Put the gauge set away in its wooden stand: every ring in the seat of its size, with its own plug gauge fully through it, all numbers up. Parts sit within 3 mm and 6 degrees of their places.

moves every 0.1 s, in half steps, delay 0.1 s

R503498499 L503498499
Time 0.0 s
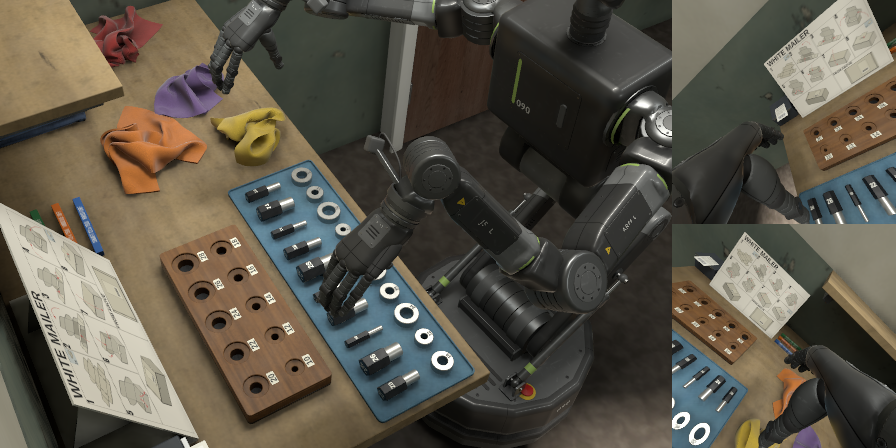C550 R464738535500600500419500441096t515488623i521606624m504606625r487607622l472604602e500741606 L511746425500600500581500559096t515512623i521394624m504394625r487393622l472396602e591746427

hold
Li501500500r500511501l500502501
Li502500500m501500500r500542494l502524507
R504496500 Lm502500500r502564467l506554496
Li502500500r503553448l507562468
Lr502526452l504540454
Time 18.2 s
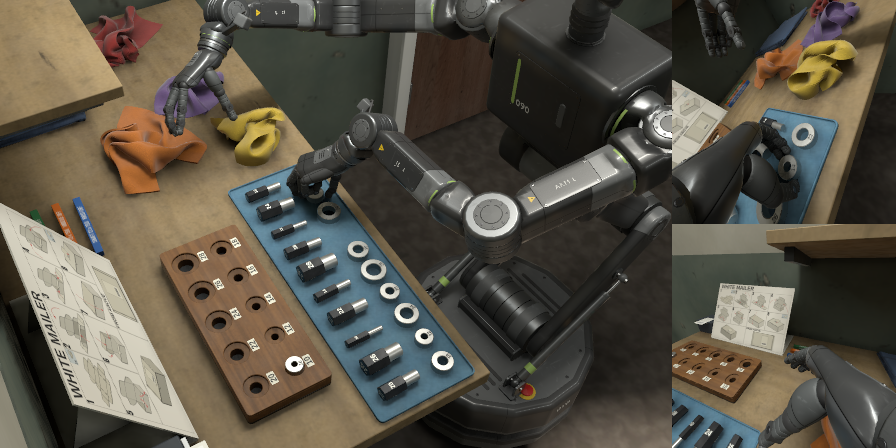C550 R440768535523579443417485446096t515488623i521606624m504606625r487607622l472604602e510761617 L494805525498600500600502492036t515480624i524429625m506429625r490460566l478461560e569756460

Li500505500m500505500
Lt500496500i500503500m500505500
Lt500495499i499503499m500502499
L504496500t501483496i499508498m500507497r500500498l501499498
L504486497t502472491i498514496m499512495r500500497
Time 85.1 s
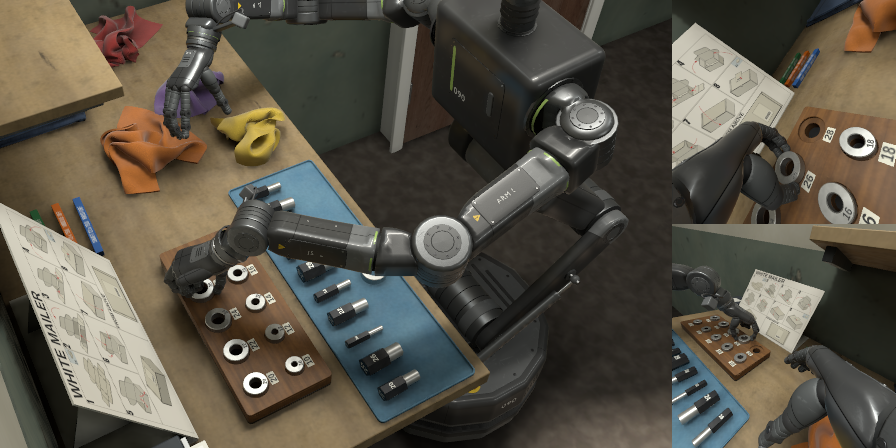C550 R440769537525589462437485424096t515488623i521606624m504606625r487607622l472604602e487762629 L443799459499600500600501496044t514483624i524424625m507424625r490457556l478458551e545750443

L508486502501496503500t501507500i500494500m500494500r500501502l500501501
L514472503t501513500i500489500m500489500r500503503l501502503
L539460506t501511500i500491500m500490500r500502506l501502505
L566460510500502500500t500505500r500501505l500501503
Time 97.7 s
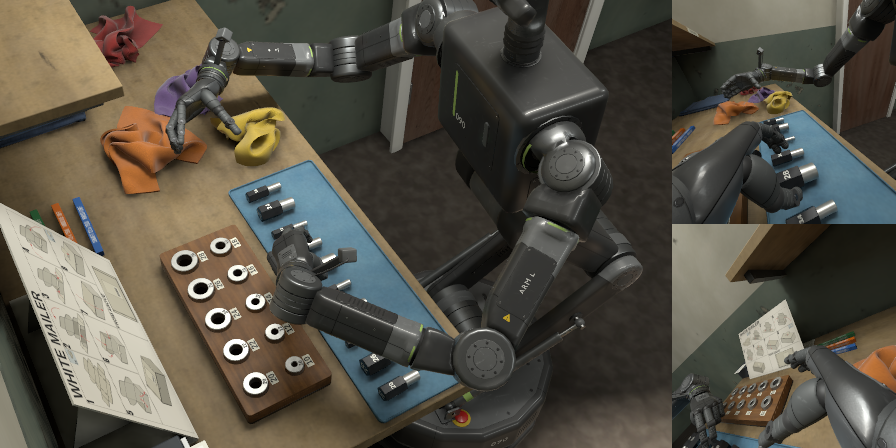C550 R441774533542523412412486455096t515488623i521606624m504606625r487607622l472604602e513788611 L495794473533583544548526416059t515490624i524416625m506417625r490460566l479461559e560771407

hold
hold
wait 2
R504496497
hold
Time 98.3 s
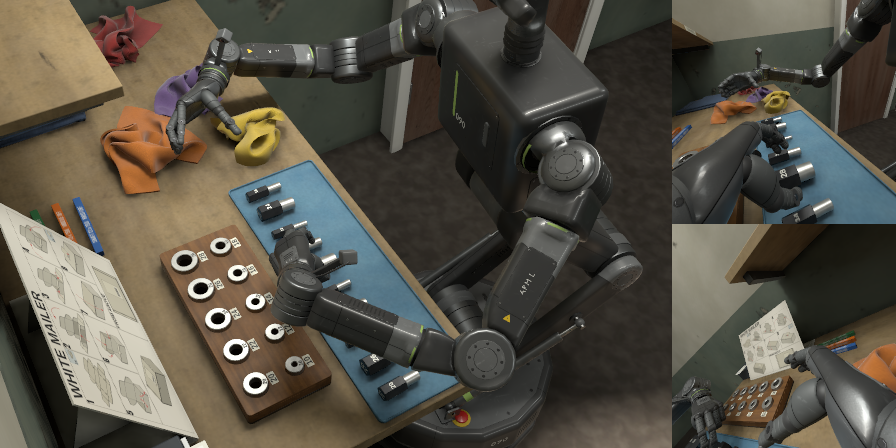C550 R441774532542523412412486455096t515488623i521606624m504606625r487607622l472604602e513788611 L495795473534583544548525416059t515490624i524416625m506417625r490460566l479461559e560771407

hold
hold
L499508502t500495500i500505500m500505500
L498522504
L496536507502500501500t500495500i500505500m500505500
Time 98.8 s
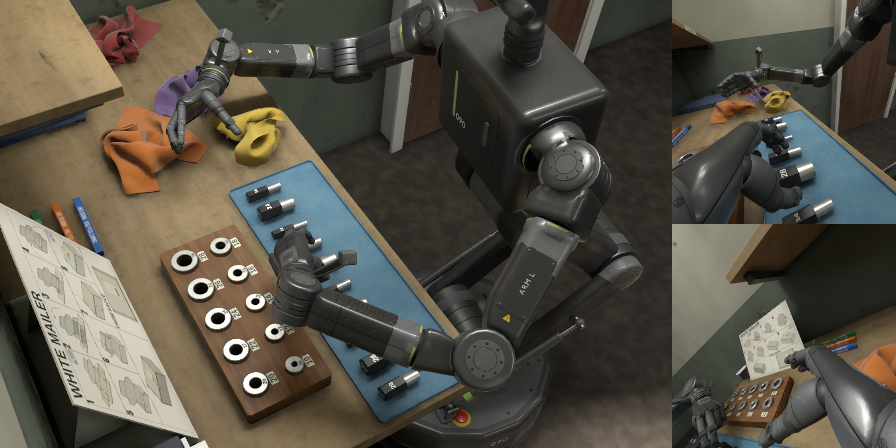C550 R441774532542523412412486455096t515488623i521606624m504606625r487607622l472604602e513788611 L495796474534583544548525416052t515487624i524420625m506420625r490460566l479461559e560772407

L496540507t500496500i500505500m500505500
L496536507t499496500i500505500m500505500
L498524504t499496500i500505500m500505500
L501512503t500496500i500505500m500505500
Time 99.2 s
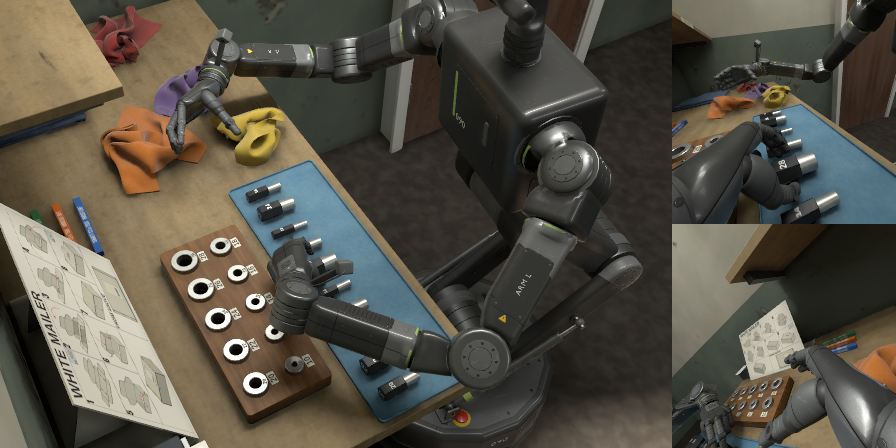C550 R441774532542523412412486455096t515488623i521606624m504606625r487607622l472604602e513788611 L493804475534583545547526416042t515482624i524425625m506426625r490460566l479461559e560775410

L502506501t500496500i500505500m500505500
Lt500496500i500504500m500505500
Lt500496500i500504500m501500500
L503500499t500496500i500504500m500499500
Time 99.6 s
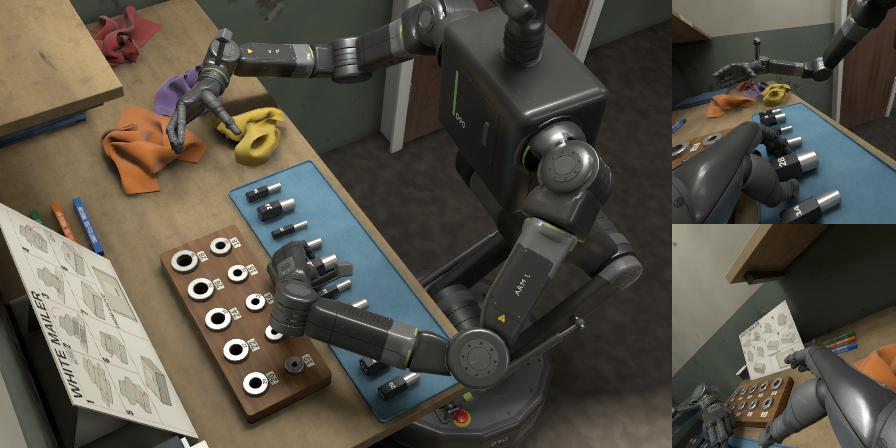C550 R441774532542523412412486455096t515488623i521606624m504606625r487607622l472604602e513788611 L493804475534583545547526416033t515478624i524431625m507429625r490460566l479461559e560775410

Lt500501500i500505500
Lt500495499i500502499m499504499
L503496499t501484497i499507498m500509498r500499498l500499498
L502486496498500504500t502474492i498512496m500513495r500500497l501500497
L500470496495500506500t503473491i498513496m500513495
L488446497491500514500t503472491i498515496m499515495r500500497l501499498
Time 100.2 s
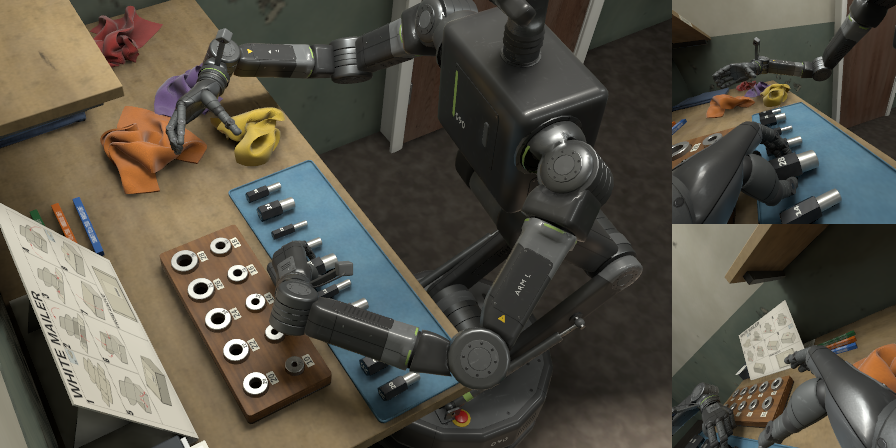C550 R441774532542523412412486455096t515488623i521606624m504606625r487607622l472604602e513788611 L493803475532584544547526416028t514475624i523433625m507431625r490460563l479461557e560774409

L475430497486498520500r500500497l501499498
L459422498481496531500l500500498e474452485
L448426501474496539500r500500497l500500498e469448490
L442438505470496543500e468454498
